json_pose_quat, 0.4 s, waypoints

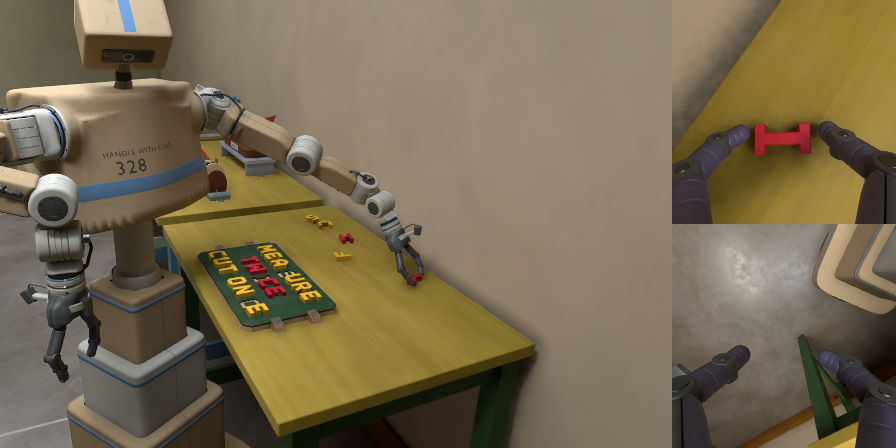R 320 -386 102, 0 0 -100, -33 94 0, 59, tips 0 -38 146, 0 37 146. L 603 504 4, 56 1 -83, 3 -100 0, 59, tips 0 38 146, 0 -38 147. Base. Camera 1115 -857 701, -47 81 -36, 85 52 5
{"right": {"position": [0.320, -0.386, 0.102], "rotation": [0.000, -0.167, 0.986, 0.000], "gripper": 0.059, "thumb": [0.000, -0.038, 0.146], "index": [0.000, 0.037, 0.146]}, "left": {"position": [0.603, 0.504, 0.004], "rotation": [0.003, -0.955, -0.013, -0.295], "gripper": 0.059, "thumb": [0.000, 0.038, 0.146], "index": [0.000, -0.038, 0.147]}, "base": [0.000, 0.000, 0.000]}

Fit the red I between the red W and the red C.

{"right": {"index": [0.000, 0.038, 0.146]}, "left": {"position": [0.604, 0.505, 0.003], "gripper": 0.049, "thumb": [0.000, 0.033, 0.146], "index": [0.000, -0.033, 0.147]}}
